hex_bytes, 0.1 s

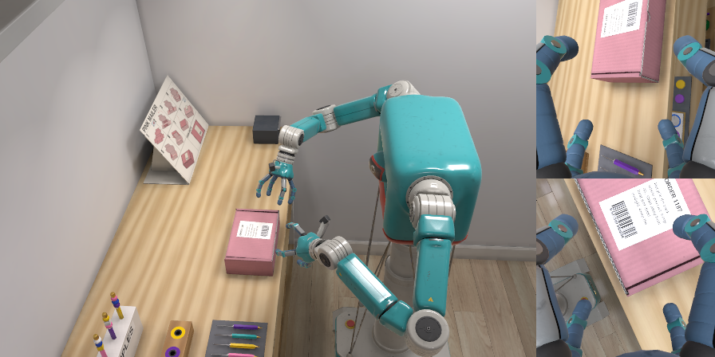R -38 1186 1319, -31 80 -52, -32 43 84, 107, tips 0 -56 124, 56 0 123, 0 64 122, -58 0 123. L 21 1138 1056, -47 56 68, 85 7 53, 99, tips 0 57 124, 56 0 123, 0 -56 123, -56 0 124. Base. Camera 2196, -3 64 77, 100 5 0

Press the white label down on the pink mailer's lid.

7AE86971C80080080033F8008008008008008008008008008008008007F97FD7E8800800800336800800800800800800800800800800800800800800800
